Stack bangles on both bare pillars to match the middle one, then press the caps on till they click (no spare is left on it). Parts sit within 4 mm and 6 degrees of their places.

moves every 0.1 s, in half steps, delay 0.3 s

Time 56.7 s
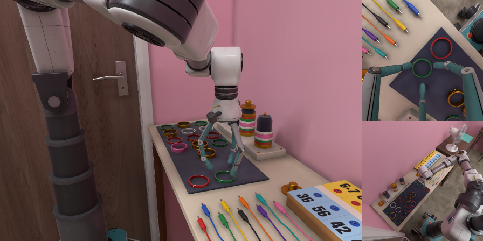C519 R527591413500600500455500589062t500463700i532519699m468519699e492487334

R498536499
R496524501
hold
hold
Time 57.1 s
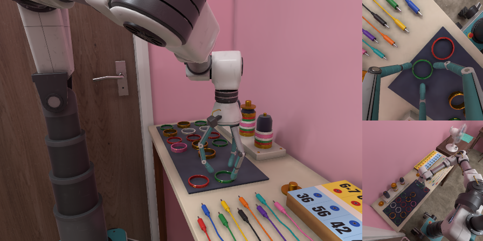C519 R527594413500600500455500589062t500463700i532519699m468519699e493488335

R497500501t500503500i498499500m502499500
Rt500505500i496498500m504498500
Rt500505500
Rt500505500i496497500m504498500
Rt500502500i498498500m502499500
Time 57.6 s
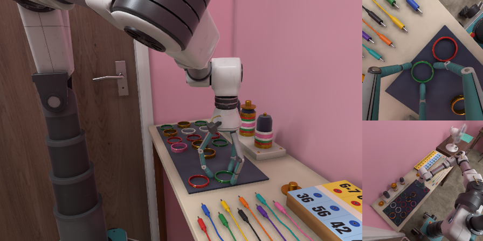C519 R527597413500600500455500589061t500463700i532519699m468518699e493489335

Rt500507498i492495498m508495498
Rt500512497i486491496m514491496
Rt500513497i484490496m516490496
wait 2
R501474504
R504448508498498499500
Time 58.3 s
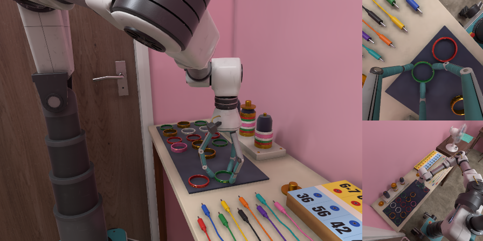C519 R527597413500600500455500589053t500468699i529517699m472517699e493489335

R519418524
R532402539500496500500
R551402559
R563412572
R572422584499498502500e556472574
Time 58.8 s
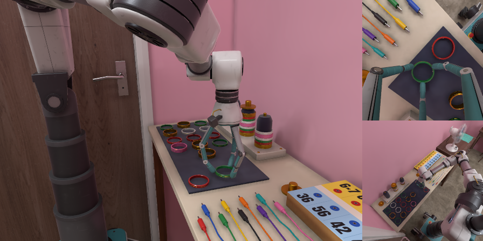C519 R528592414500600500454500589053t500468699i529517699m472517699e493487335

R576430589e558474585
R579434593498498499500e556472591
R579436593
R579436593501496498500
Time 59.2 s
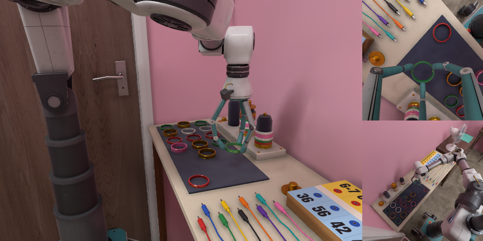C519 R537577424500600500453500588053t500468699i529517699m472517699e500482343

R580438591
R580442591i484492496m516491496
R578450590501498498500
R566470577
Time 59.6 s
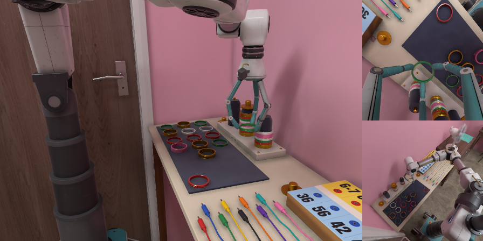C519 R550568438500600499452500588053t500468699i529517699m472517699e509478358

R548490560499498497500
R528502534
R512504515501498498500
R502500505
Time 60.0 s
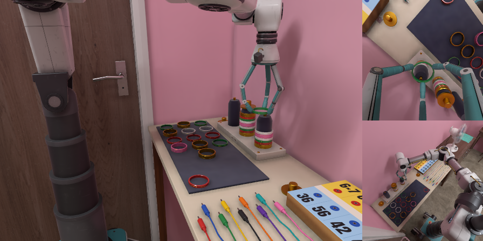C519 R563560452499600500451500587053t500468699i528518699m472517699e515476375

hold
hold
R497498501
R497510501
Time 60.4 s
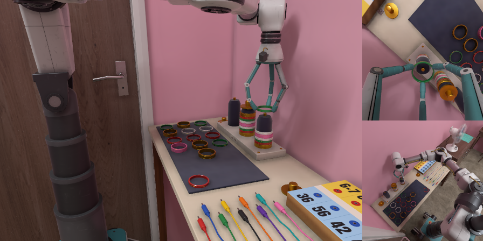C519 R567560456500600500450500587053t500468699i528518699m472517699e516477380

R496528499
R496550499e501518509
R496566501e498530510
R497572501e499532515
R497570501500500500500
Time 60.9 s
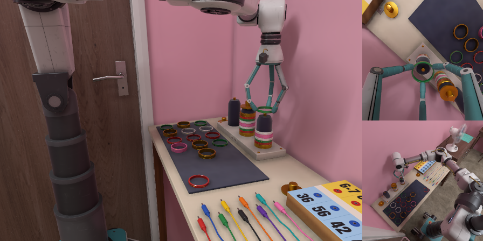C519 R567562456500600500450500587053t500468699i528518699m472517699e516477380

R496556501t500506499i492495498m508496498
Rt500499500i500500501m500500501
Ri501501500m499500500
Rt500498500i501501500m499500500
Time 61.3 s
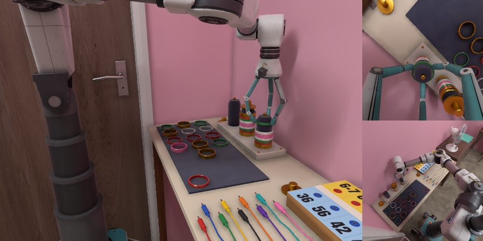C519 R567573456500600500450500587053t500468699i528518699m472517699e516482382

R497498501t500498500i501501499m499501499
Rt500497500i502501500m498501500
Rt500496500i504501500m497502500
Rt500496500i503501500
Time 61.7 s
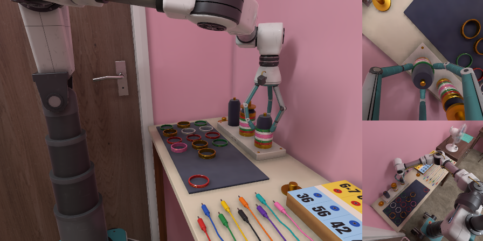C519 R567577456500600500450500587057t500466699i530519699m470518699e515484382

Rm498501500
hold
hold
hold
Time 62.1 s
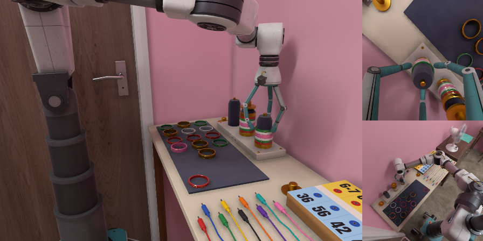C519 R567577456500600500450500587065t500461699i534520699m467519699e515484382

R497472501
R497442501t500501500i499499500m501499500
R492406497t500504500i495497500m505497500
R479392486t500501500i499499500m501499500
R453408466e494454440
R429442444
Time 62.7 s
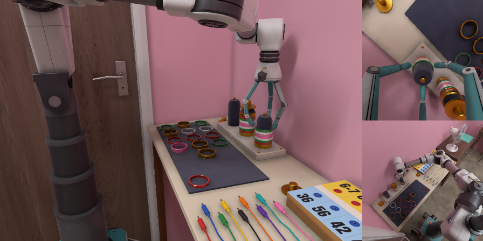C519 R567573456500600500450500587064t500462699i533520699m467519699e515483381

R407486428
R399520421
R397540420
R397548420
